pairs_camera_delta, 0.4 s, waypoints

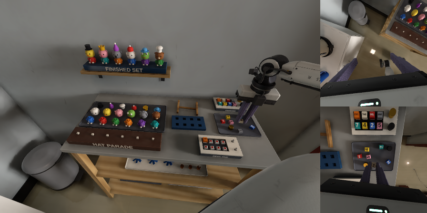R 370 58 617, 0 74 67, 97 15 -17, 17. L -475 48 254, 0 74 67, 88 -32 36, 128. Base. Head -29 42. Camera 517, 0 -74 -67

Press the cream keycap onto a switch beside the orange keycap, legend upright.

R: position x=-81 y=+28 z=-39 rotation rx=-0.2 ry=+31.6 rz=+28.6 grip=-17 | L: position x=+0 y=+0 z=+0 | base forward=+0 left=+0 turn_left=+0.0
